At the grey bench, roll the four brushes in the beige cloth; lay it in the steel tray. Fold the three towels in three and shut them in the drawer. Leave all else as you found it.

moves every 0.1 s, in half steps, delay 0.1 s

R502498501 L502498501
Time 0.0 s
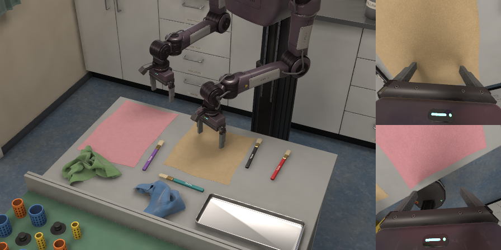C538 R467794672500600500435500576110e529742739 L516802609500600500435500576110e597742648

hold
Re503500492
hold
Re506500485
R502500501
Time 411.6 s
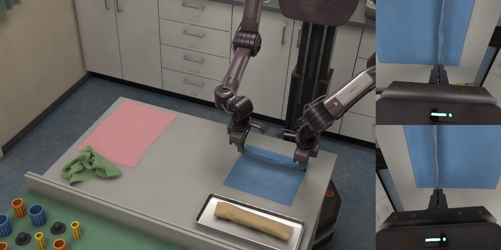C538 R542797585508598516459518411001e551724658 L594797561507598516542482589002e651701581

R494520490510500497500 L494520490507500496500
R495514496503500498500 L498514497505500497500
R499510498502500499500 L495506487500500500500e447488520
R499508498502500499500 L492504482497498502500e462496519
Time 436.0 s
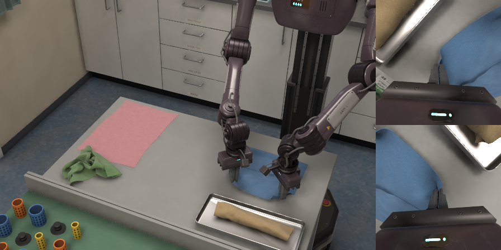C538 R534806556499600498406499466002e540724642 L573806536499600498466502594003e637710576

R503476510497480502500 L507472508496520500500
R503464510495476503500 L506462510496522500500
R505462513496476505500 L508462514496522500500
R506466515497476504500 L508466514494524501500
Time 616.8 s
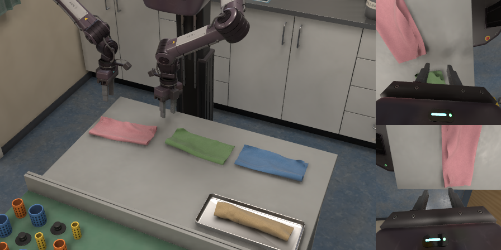C538 R414785658493599484475483405050e365682710 L475792638495599488570512570044e534682616

B442500500
L503498501 B440500500
B443500500
B449500500
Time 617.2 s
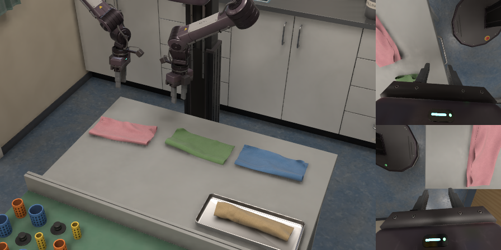C538 R424784679493598484475482405050e375682732 L485792659494599487570513570044e544682638

B459500500
B471500500
B486500500
hold
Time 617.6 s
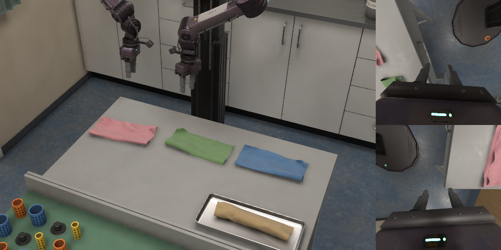C538 R433784699493598483475482405050e383682749 L494792679494599487570513570044e552682656

hold
L498516497489494509500 B500500500
L500528504477488517500
L505530513474486519500
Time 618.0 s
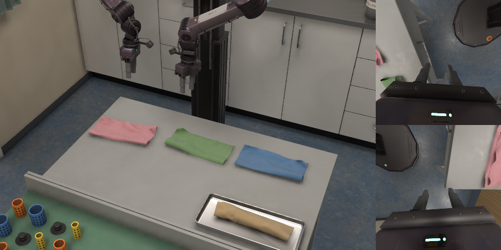C538 R432785698493599484475483405050e384682750 L493793677492598484569517571044e552683656

L502530508472486520497
L498534501472486520500
L497536495474486519500e475528512
L497536495474486519500
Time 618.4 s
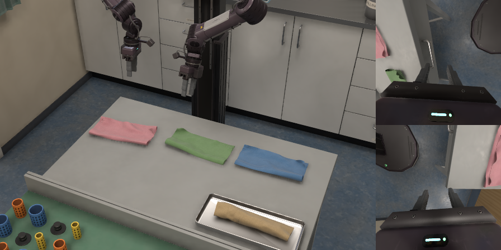C538 R433784700493598484475482405050e384682750 L493801679481591463557541572044e553691659

L498536497474488519497
L497532499476490518500
L496528500476492518500e464536522
L497518499483494514500e499536519
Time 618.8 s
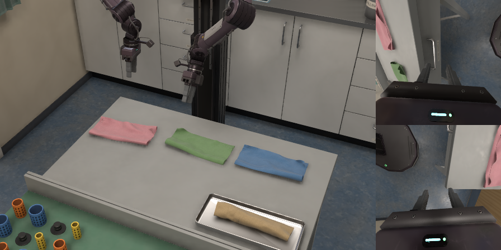C538 R433784699493598484475483405050e384682750 L492809678474579445543561567040e542697663

L502508499e524526510
Le532518505
Le533518507
Le534518508
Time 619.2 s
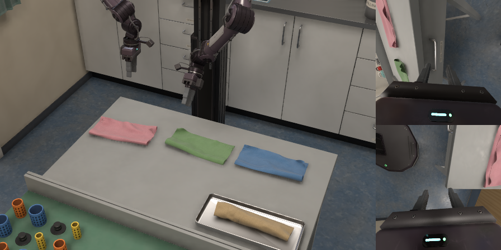C538 R433784699493598484475483405050e384682750 L492811678471573438538568563040e545704665

Le534522511
Le536524515
Le535526517
Le537526521
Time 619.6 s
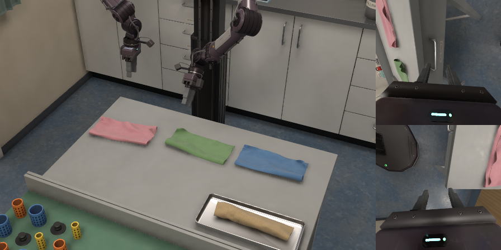C538 R433784699493598484475483405050e384682750 L492811678471573438538568563040e553708668

Le539528524
Le538530527
Le540530531
Le540530535
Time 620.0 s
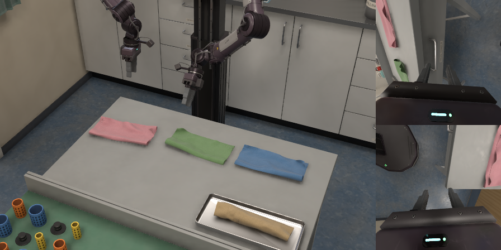C538 R433784699493598484475483405050e384682750 L492811678471573439538568563040e561714673

L503498501e539530538
Le539530542
Le537528546
Le536528549
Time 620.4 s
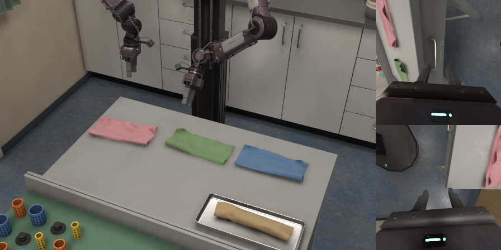C538 R433784699493598484475483405050e384682750 L492811678471573439538568563040e569721681

Le534528552
Le530524554
L501498502498500501500e527522556
L500502500e522522556
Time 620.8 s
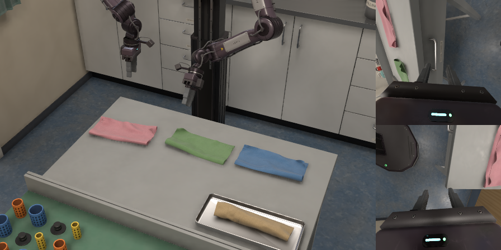C538 R433784699493598484475483405050e384682750 L492811678471573439538568563040e577726692

L497514495489498509500e499524548
L492528486477494517500
L488536479473494522500
L485538474472494520500
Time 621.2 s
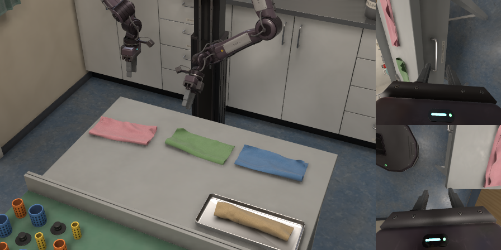C538 R433784699493598484475483405050e384682750 L491815676468566432532575558040e577732703

L481538462480496513500
L479536454489498509500
L488524466
L496508489498500501500
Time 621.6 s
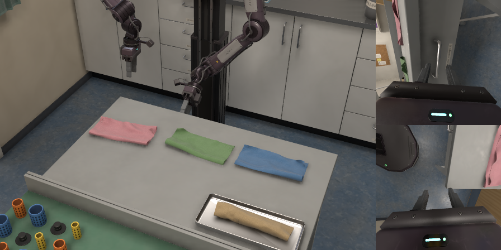C538 R433784699493598484475483405050e384682750 L487823668464551422521586546040e565737709

hold
hold
L499504494500500500496
L495510482500500500494
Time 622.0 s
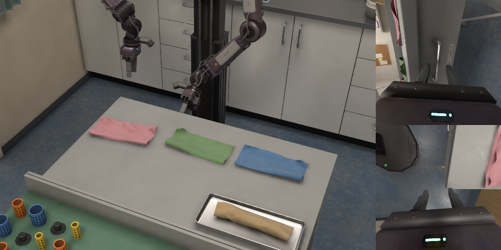C538 R433784699493598484475483405050e384682750 L486824666463550422521587545040e563737709

L492512477
L491514480
L492512482
L494510485
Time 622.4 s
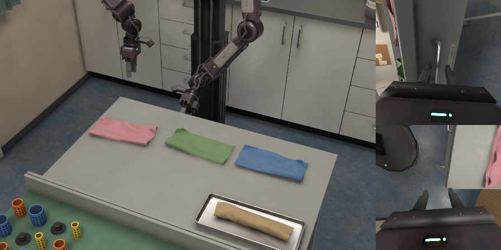C538 R433784699493598484475483405050e384682750 L485827662464550421521587545034e560737709

L498506492
L501502497
hold
hold
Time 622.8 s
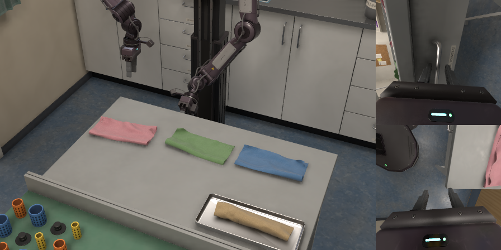C538 R433784699493598484475483405050e384682750 L483829659463550422521587545034e558737709

L503498501500500500466
hold
hold
hold
hold
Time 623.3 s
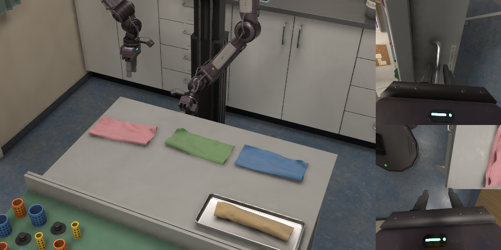C538 R433784699493598484475483405050e384682750 L483829659464550422521586546017e558737709

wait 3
L502502503
L504502507
L506502510
L506502515
L509502520
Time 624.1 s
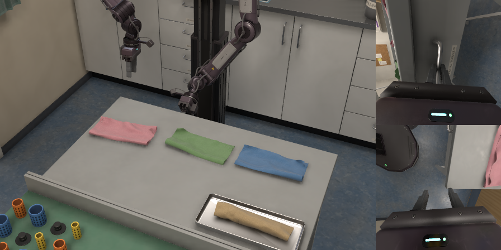C538 R433784699493598484475483405050e384682750 L483828659464550421521587545010e558737709

L513502527
L516502537
L520502544
L522502547
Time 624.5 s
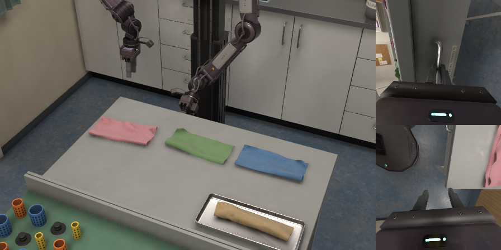C538 R433784699493598484475483405050e384682750 L484828660463549421520587545010e559738710

L523502549
L525500553
L528500558
L529500560
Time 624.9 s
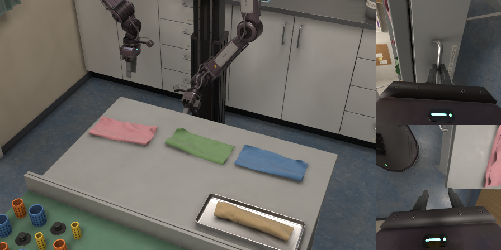C538 R433784699493598484475483405050e384682750 L487828667463549421520587545010e561738713

L530500561
L529500560
L529500560
L529500560
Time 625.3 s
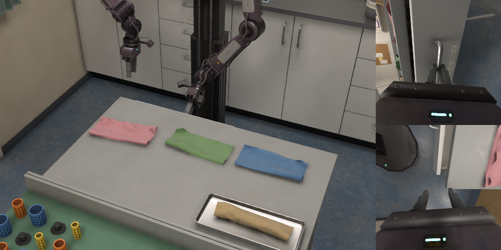C538 R433784699493598484475483405050e384682750 L491828676463549421520587545010e564739717

L530500561
L530500561
L530500561
L528500558
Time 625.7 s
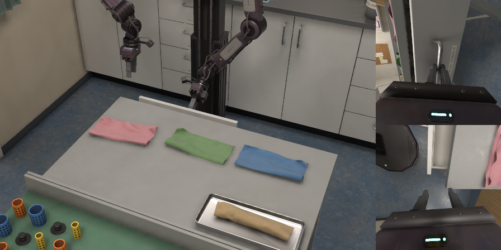C538 R433784699493598484475483405050e384682750 L495828684463549421520587545010e566739721

L527500553
L525500550
L523500546
L522500543
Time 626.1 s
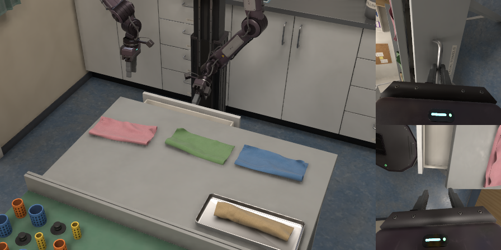C538 R433784699493598484475483405050e384682750 L499828693463549421520587545010e567739726

L520500539
L516500532
hold
L511500519
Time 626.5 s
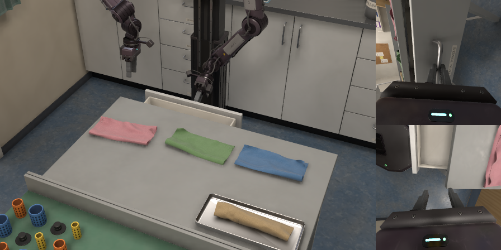C538 R433784699493598484475483405050e384682750 L501828697463549421520587545010e568739728

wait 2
L512500521
L514500524503502498500
L515500531505502497500
L515500531507502496500
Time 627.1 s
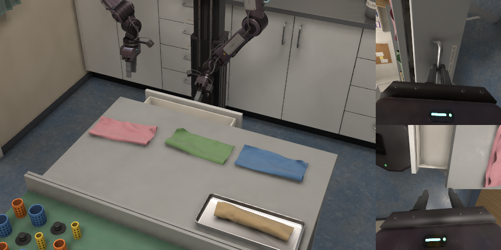C538 R433784699493598484475483405050e384682750 L502828698463549421520587545010e568739728

L515500531507502496500
L515500531
L515500531505502497500
L515500531507502496500
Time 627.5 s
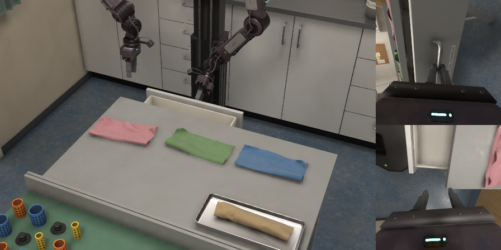C538 R433784699493598484475483405050e384682750 L503828701464552423522585547010e570739728

L517500530507502496500
L515500531507502496500
L516500528
L517500530507500496500
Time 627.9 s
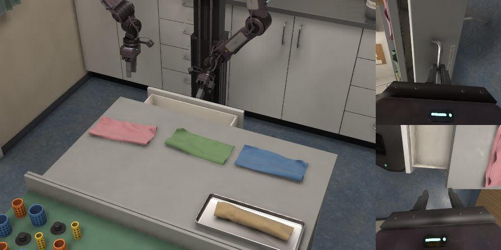C538 R433784699493598484475483405050e384682750 L504828703465555424523583550010e572738728

L515502531
L515502531507502496500
L515502531
L515502531506502494500
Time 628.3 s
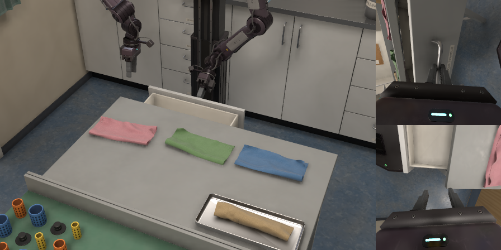C538 R433784699493598484475483405050e384682750 L505829705465557426524582552010e573738728

L517502530506502494500
L517502531507500496500
L516502532509500495500
L517502530
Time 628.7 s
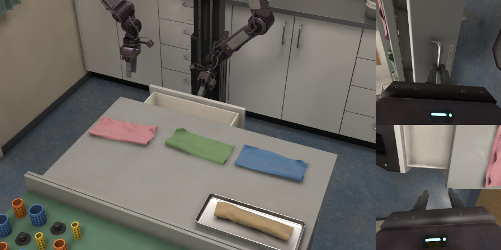C538 R433784699493598484475483405050e384682750 L506829708466560427525580554010e575738729

L516502528506502494500
L517502530506502494500
L517502530507502496500
L517502531509502495500
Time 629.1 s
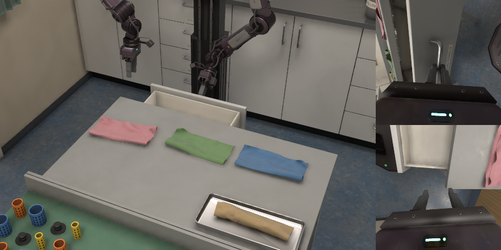C538 R433784699493598484475483405050e384682750 L507829710467562429526578557010e576737729

L517502531
L517502530506502494500
L517502530506502494500
L517502531508502493500e509498495
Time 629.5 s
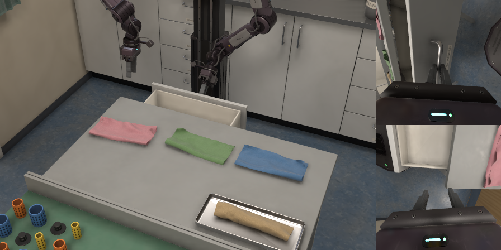C538 R433784699493598484475483405050e384682750 L508829712467565431527576559010e577737729

L517502531508500493500
L517502530507500496500
L517502531506502494500
L517502531508502493500
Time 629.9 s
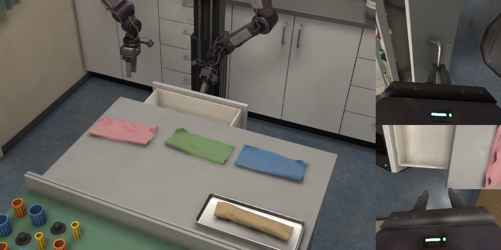C538 R433784699493598484475483405050e384682750 L509829715468567433528574561010e578737728

L517502531
L517502531507502496500
L517502531509502495500e506498494
L517502530508502493500e504498491
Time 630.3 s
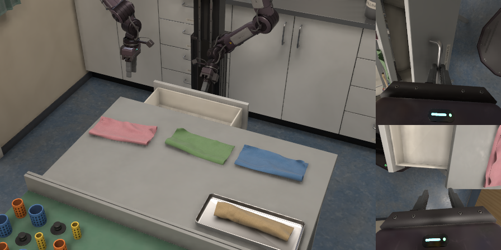C538 R433784699493598484475483405050e384682750 L511829717469569435529572563010e580736729

L517502530508502493500
L517502531
L517502531506502494500
L517502531508502493500
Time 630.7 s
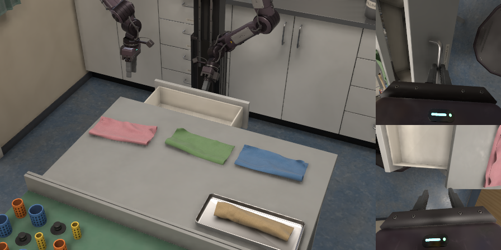C538 R433784699493598484475483405050e384682750 L512829720470572437530570565010e580736728

L517502531509502495500
L517502531509502495500e504498495
L517502531e503500494
L517502530508502493500
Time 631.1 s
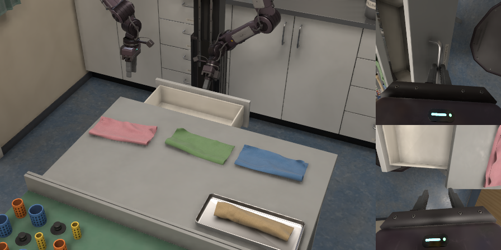C538 R433784699493598484475483405050e384682750 L513829722471574439531567567010e581735727

L517502530508502493500
L517502530508502493500
L517502531
L517502531508502493500
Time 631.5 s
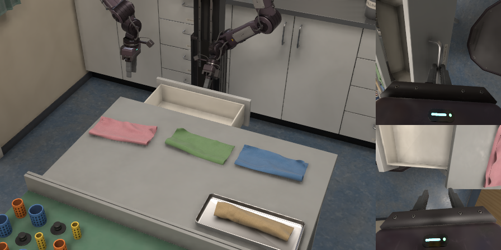C538 R433784699493598484475483405050e384682750 L514829724472576441532565569010e581735727

L517502531
L517502531508502493500
L517504531508502493500
L518504533508502493500
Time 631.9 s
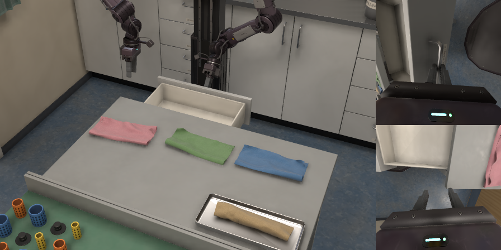C538 R433784699493598484475483405050e384682750 L515829727473578443533563571010e582735727

L521504538510502492500
L521504541
L504500503500500500500
L504502503
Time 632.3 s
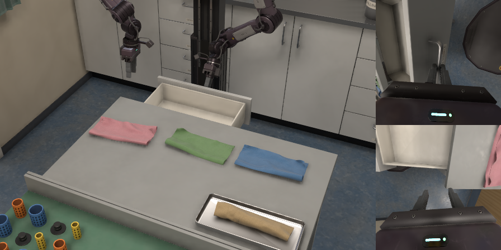C538 R433784699493598484475483405050e384682750 L515829727474579445533561572010e583735727

hold
hold
hold
hold
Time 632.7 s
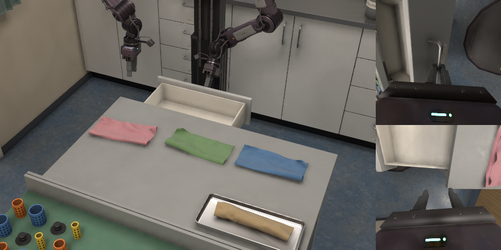C538 R433784700493598484475482405050e384682750 L515829727473578444532562571010e583735727

L502500499500500500500
hold
hold
hold
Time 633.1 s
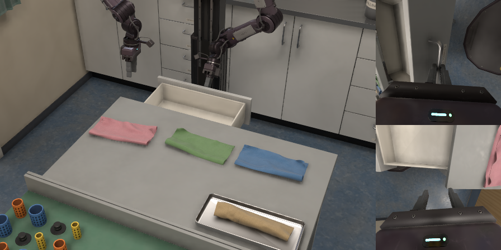C538 R433784699493598484475483405050e384682750 L515829727473578444532562571010e583735727

L500500500
hold
hold
hold
L500500500500500500520
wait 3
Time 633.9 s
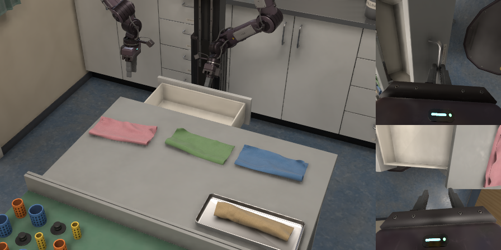C538 R433784699493598484475483405050e384682750 L515829727473578444532562571010e583735727

hold
hold
hold
hold
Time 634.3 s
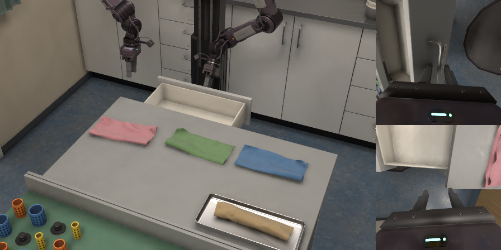C538 R433784699493598484475483405050e384682750 L515829726473578444532562571030e583735727

hold
L512476521504502495500
L520450537508502493497e520490491
L517432531514500492500
L510424517521500488500e543480490
